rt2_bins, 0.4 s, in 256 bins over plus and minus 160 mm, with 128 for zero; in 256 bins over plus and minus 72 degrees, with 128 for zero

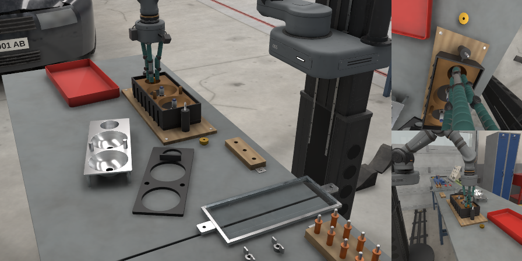R 471 -317 86, 1 0 -100, -50 -86 0, 19. Base. Camera 946 1074 667, -37 -80 -48, -91 42 0

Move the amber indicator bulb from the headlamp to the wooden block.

0 127 131 167 128 128 128 255 128 128 128
